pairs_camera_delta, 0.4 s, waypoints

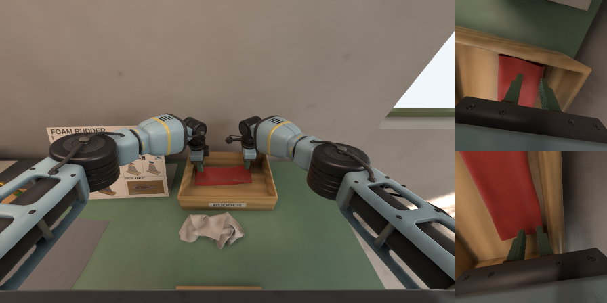R 88 61 708, 0 73 68, -2 -68 73, 22. L -122 67 697, 0 72 69, -1 -69 72, 32. Base. Head 0 43. Camera 587, 0 -73 -68

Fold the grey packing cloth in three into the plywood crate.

R: position x=+2 y=-52 z=-109 rotation rx=-0.1 ry=+0.0 rz=+0.0 | L: position x=+0 y=-53 z=-110 rotation rx=+0.0 ry=-0.1 rz=-0.1 | base forward=+0 left=+0 turn_left=+0.0 | head pan=+0.0 tilt=-0.1
